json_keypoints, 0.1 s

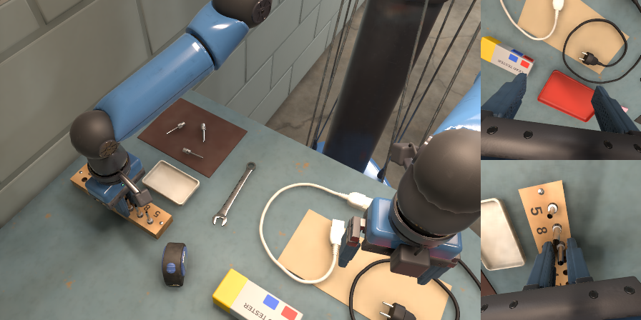R 468 -490 39, 0 0 -100, 94 -34 0, 20. L 562 -41 229, 0 0 -100, 0 100 0, 94. Base. Camera 799 -189 745, -57 -12 -82, -23 97 1
{"right": {"points": [468.7, -490.0, 159.2, 449.4, -483.5, 39.2, 487.0, -497.1, 39.1]}, "left": {"points": [561.9, -41.4, 349.1, 561.8, 15.6, 229.1, 561.8, -98.4, 229.1]}, "base": [0.0, 0.0, 0.000]}

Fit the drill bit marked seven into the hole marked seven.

{"right": {"points": [468.8, -490.0, 158.8, 459.0, -487.0, 38.8, 477.8, -493.8, 38.8]}, "left": {"points": [562.0, -41.3, 349.1, 561.9, 15.7, 229.1, 561.9, -98.3, 229.1]}, "base": [0.1, 0.2, 0.000]}
